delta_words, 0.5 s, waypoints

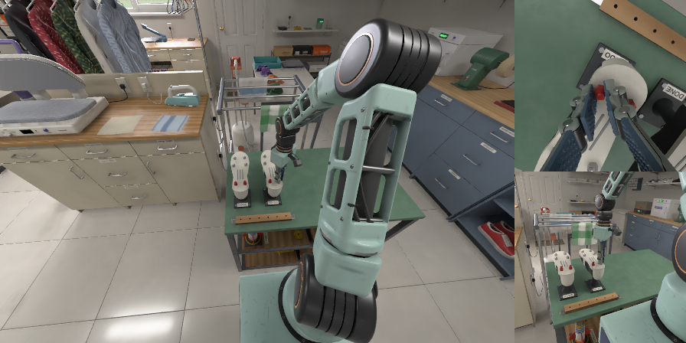R 103 607 508, 0 100 0, -66 0 -75, 13. Base. Camera 783, 0 74 67, 100 0 0

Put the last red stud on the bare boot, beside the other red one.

R away 1 cw 64 close 13 B500500500
